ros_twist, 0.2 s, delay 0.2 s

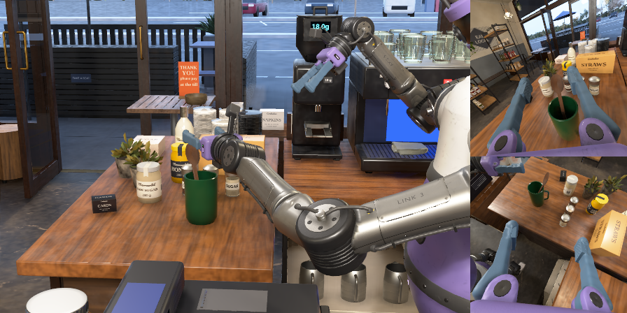R 383 -452 304, 66 32 -68, 28 -95 -17, 100. L 617 -221 224, 50 -87 2, -87 -50 -1, 64. Camera 434 1144 550, 8 -96 -26, -100 -8 0

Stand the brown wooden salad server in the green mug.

right_twist: {linear: {x: 0.000, y: 0.000, z: 0.000}, angular: {x: 0.00, y: 0.00, z: 0.00}}
right_gripper: {position: 0.100}
left_twist: {linear: {x: -0.023, y: 0.038, z: 0.042}, angular: {x: 0.00, y: 0.00, z: 0.00}}
left_gripper: {position: 0.064}
